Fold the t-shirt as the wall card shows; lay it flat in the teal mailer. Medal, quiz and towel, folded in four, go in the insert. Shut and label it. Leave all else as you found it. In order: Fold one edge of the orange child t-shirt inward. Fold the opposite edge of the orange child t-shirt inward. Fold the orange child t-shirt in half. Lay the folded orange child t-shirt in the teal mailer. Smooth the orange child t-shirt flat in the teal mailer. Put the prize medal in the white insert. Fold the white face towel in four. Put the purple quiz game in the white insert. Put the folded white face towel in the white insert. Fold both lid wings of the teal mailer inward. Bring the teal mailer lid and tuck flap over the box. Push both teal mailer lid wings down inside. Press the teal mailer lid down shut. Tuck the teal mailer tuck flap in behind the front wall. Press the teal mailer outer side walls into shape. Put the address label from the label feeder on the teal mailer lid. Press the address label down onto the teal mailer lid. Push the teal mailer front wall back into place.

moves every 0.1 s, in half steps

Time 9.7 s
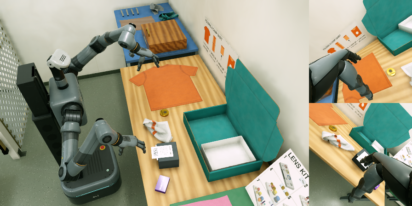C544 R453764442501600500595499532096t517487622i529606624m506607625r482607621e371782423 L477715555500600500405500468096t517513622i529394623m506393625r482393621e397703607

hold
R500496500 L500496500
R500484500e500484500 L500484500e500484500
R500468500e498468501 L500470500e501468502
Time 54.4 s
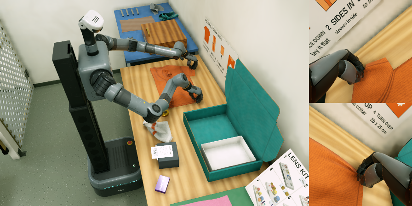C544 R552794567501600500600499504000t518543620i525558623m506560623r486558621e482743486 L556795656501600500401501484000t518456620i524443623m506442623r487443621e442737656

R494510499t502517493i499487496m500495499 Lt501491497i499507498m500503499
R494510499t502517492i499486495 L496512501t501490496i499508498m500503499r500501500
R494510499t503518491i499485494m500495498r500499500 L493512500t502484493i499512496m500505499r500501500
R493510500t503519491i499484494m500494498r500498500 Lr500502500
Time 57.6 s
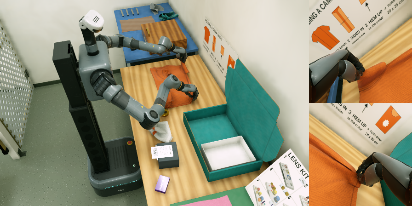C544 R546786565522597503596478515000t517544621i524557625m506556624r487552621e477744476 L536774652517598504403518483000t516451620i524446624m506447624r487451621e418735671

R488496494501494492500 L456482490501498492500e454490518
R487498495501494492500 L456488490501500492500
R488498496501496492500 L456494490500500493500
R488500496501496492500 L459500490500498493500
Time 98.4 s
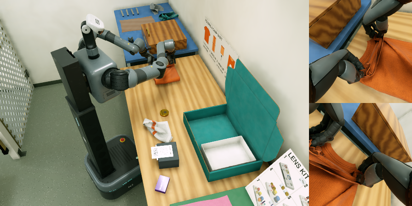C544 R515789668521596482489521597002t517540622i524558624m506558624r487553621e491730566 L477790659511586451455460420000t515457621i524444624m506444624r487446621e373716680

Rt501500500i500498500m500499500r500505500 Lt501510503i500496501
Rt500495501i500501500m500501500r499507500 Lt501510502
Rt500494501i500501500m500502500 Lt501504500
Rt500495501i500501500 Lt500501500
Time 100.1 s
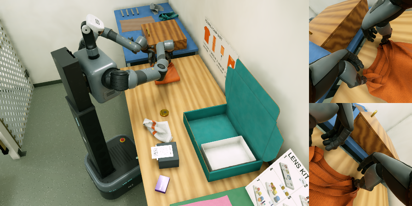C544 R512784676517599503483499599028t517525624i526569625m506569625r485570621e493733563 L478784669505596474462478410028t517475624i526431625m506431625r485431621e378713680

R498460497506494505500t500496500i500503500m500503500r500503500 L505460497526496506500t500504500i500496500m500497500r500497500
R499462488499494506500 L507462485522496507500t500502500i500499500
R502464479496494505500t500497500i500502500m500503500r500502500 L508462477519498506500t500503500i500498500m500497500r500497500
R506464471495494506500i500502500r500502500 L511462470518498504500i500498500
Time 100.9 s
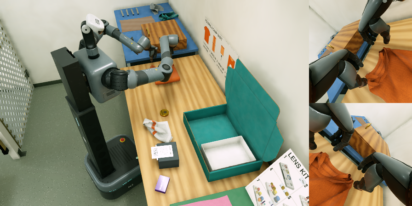C544 R513769667509600503476499597038t517520624i526574625m506574625r485574621e500728555 L481769660500600499467499406037t517480624i526426625m506426625r485426621e391710678

R501496494498498501500
R499500498 L499500498
hold
hold
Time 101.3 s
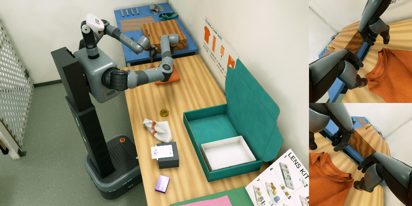C544 R513769666508600502475500597038t517520624i526574625m506574625r485574621e500728555 L481769659500600500467500406038t517480624i526426625m506426625r485426621e392710678

R502500496 L500500497
R504502488498498501500e504500495 L502502486e510496497
R506504474498494501500t500499500e511502477 L508504473m500499500
R511508453500490503500 L511508453500498500500
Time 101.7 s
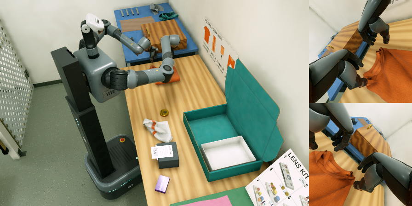C544 R514769662508600502472501596038t517520624i526574625m506574625r485574621e502728553 L482770655500600500467500406038t516480624i526426625m506426625r485426621e394709678

R516512432499486506500 L514510434500496500500
R520514417499482506500 L520512417500496500500
R521514409496480505500i500501500m500501500r500501500 L521514409500496500500t500501500i500499500r500499500e570518470
R520516407496480505500 L520516407500496500500e574512462
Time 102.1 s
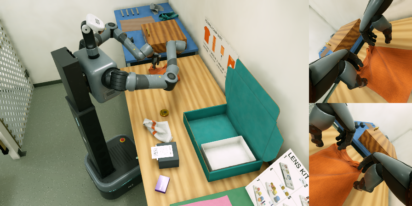C544 R518772644504600501459501591039t517519624i526574625m506574625r485575621e506731538 L487773637500600500470500405039t516481624i526426625m506425625r485426621e407714673

R520516410497480507500 L520516410500496500500e576496456
R518514418497482507500 L518514418500496500500e569484456
R515512431496486505500t500499500 L513512432498496501500e560476460
R510508451498490504500e504506468 L508508453e539484472
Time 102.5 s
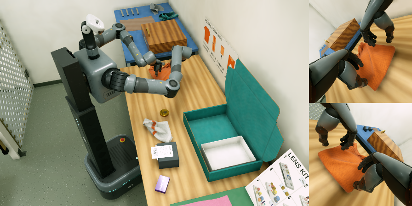C544 R522775629501600500450500586039t516519624i526575625m506575625r485575621e509734525 L490775621500600500473500404039t516481624i526425625m506425625r485425621e422711664

R506504471500492503500e502496482 L505502472500498500500e522496482
R504500488498496501500 L501502487
R499502496
L500500500
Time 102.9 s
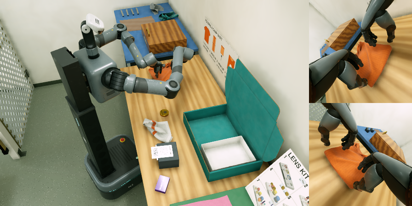C544 R522776625500600500447500585040t516518624i526575625m506575625r485575621e509733522 L491776618500600500474500404039t516481624i526425625m506425625r485425621e425711661

hold
R502502499i500501500 L502502499t500501500m500499500r500499500
R500518497 L500518497
R500534497m500501500r500501500 L500536497500498500500i500499500
R500542497 L502542499
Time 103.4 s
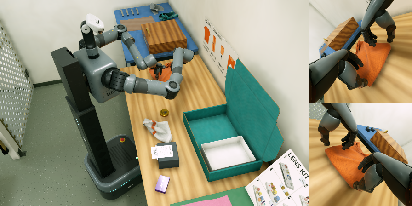C544 R523780624500600500446500584041t516518624i526575625m506575625r485575621e508735522 L491780617500600500474500403041t516482624i526425625m506424625r485424621e426713660

R502542496t500499500 L500544497500498500500
R501542494502500499500 L502544496499498498500
R499538496 L500540497499498498500
R499524498 L499524498500498500500
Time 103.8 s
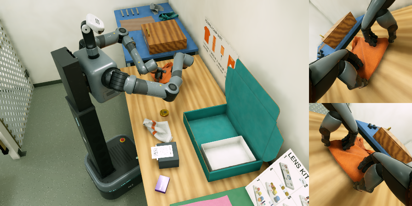C544 R523789623500600500447500585042t516518624i526575625m506576625r485576621e507738522 L491789617500600499476499403041t516482624i526425625m506424625r485424621e427718659

L499508498
hold
L500500500
hold
R500500500 L500502500
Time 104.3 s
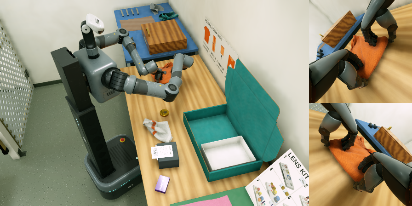C544 R523790624500600500447500585042t516518624i526576625m506576625r485576621e507739522 L491791617500600500476500403041t516482624i526425625m506424625r485424621e427719658

R500504500 L500504500
R500508500 L500506500
R500508500 L500506500
R500506500 L500508500
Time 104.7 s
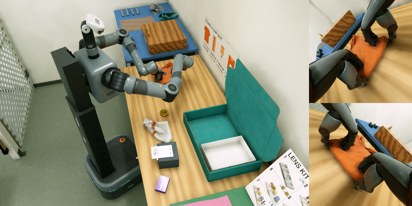C544 R523791624500600500447500585042t516518624i526576625m506576625r485576621e506739522 L491792617500600500476500403041t516482624i526425625m506424625r485424621e427720658

R499508498 L500508500
R499508498 L499508498
R500508500 L499506498i500499499m500499500
Rm500501500r500501499 L500506500
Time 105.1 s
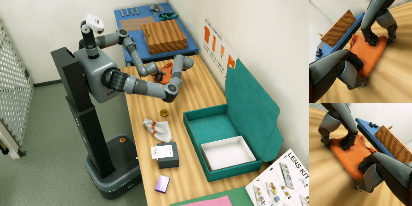C544 R523792624500600501447500585041t516518624i526575625m506575625r485576621e506740522 L491793616500600500476500403041t516482624i526424625m506424624r485424621e427720658

R500506500i500501500 Lr500499500
L500506500
R500506500
hold
R500508500 L501506502i500500501
Rr500500501
Rm500502500
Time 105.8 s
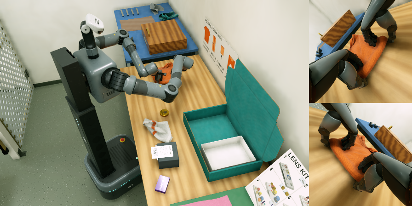C544 R523793624500600501447499585042t516518624i526575625m506576624r485577621e506740522 L491793616500600500476500403041t516482624i526424625m506424624r485424621e427721658

hold
Rm500502501 Lm500499501
Ri500502500
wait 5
Rm500502501
hold
Ri500501501
Rr500499499 Lm500498501
hold
Ri500502500
Lm500498500r500501500
Rr500501501
Li500500499
hold
Rm500502501
hold
Li500500501
Lr500500499
hold
hold
Lr500499500
hold
Lr500500501
Lm500499501r500500501
hold
hold
hold
hold
Rr500501499
hold
Lm500498501
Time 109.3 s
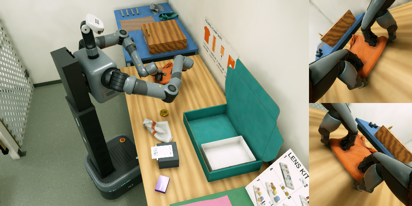C544 R523792623500600501447499585042t516518624i526576625m506577624r485577620e506740522 L491793616500600500476500403042t516482624i526424625m506424625r485424621e427721658

Rm500503500
Rr500500501
hold
Rm500502501
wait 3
Rr500499500
Rm500501501 Lm500498500
hold
L500508500500500500500
R502510499502500503500 L500508500504500499500
R502510499506500505500 L500510500509500499500
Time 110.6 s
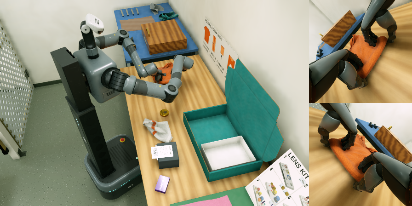C544 R523793623499600502447498585042t516518624i526576625m506576625r485576621e506741522 L491793616501600502476502403042t516482624i526424625m506424624r485424621e428721657

R502510499509500506500 L500510500509500499500
R502510499509500506500r500501500 L500508500509500499500m500499501
R502510499506500505500 L500508503509500499500
R500510500505498504500 L500508503507500500500
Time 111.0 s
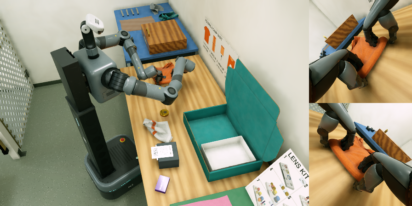C544 R523793623495599509447489584042t516518624i526576625m506576625r485576621e505743519 L491794616503599510476510403041t516482624i526424625m506424625r485424621e430721655

hold
Rt501502500i500499500m500499500r500495500 L501506502500500500500t501499500i500502500m500501500r500502500
R501508502498500501500t501507499i500496499m500498499r501494500 L500508503
R500508503t501513498i499493499m500496499 Lt501497500r500505500
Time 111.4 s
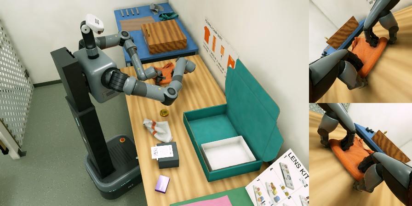C544 R523793623494599511447487584039t517519623i526575624m506575624r485573621e505743519 L491794616503599512476512404041t517482624i526425625m506425624r485425621e430721654

Rt502519496i499490498m500494499r500497500 Lt501489498i500506499m500503499r501506500
R502508499t501515496i499490498r500497500 L501508502t501481496i499510498m500505499
Rt500503500i500495500m500497500r500496500 Lt501482496i499511498m500506499r500504500
R503508498t499495502i500499501r500496500 Lt501492498i499507499r500504500
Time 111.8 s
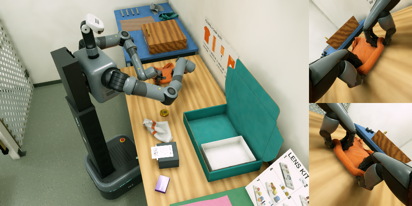C544 R522793624493599511447487584017t518535620i525568623m506571623r486568621e505743520 L491794617503599512477513404019t518466621i526431624m506429623r485430621e430721654

R503510498t499494503i500500501m500498501 Lt500500501m500503500r500504500
Rt500496501 L500508500t500503502i500502500
Rt500496500i500501500m500499500r500501500 Lt499507502i500500501m500500501r500499500
Rt500494500i500503500m500501500r500504500 Lt499510502i500497501m500498501r500496500
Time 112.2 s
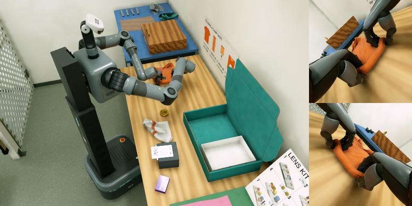C544 R522793624493599511446487583024t517529623i525568624m506570624r486566621e505743520 L491794617504599512477513404018t518466622i525433624m506431623r486433621e430721654

Rt499494501r500505500 L500510500t499510502i500496501r500495500
Ri500503501r500505500 L500510500m500498501
Ri500503501m500500501r500504500 Lt500504500i500496500r500497500
Rt500501500m500501500r500499500 L500508503t500502500i500498500m500501501r500500499
